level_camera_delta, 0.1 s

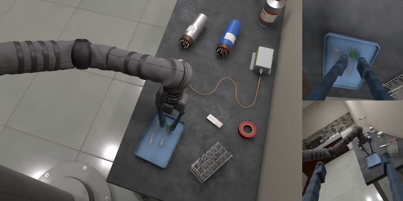R -233 613 -110, 39 7 92, 86 34 -39, 124. L 26 893 347, -7 97 -24, 93 -2 -38, 22. Camera 939, -4 89 45, 100 4 0

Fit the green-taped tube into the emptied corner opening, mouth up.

R500500500 L501515504500500503500
